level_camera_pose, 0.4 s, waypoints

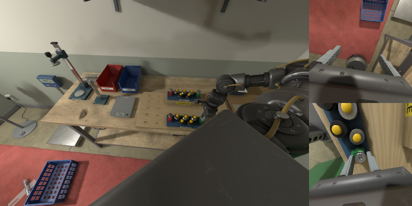R 333 618 376, 0 100 1, 16 -1 99, 37. L -866 484 -126, -1 100 1, 9 -1 100, 110. Base. Head -32 52. Camera 700, -1 78 63, 100 1 0
R583655344500600501516499599037 L284621219499600501509499600110 B500500500 E500500

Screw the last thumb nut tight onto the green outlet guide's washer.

R583655344499600501431499572018
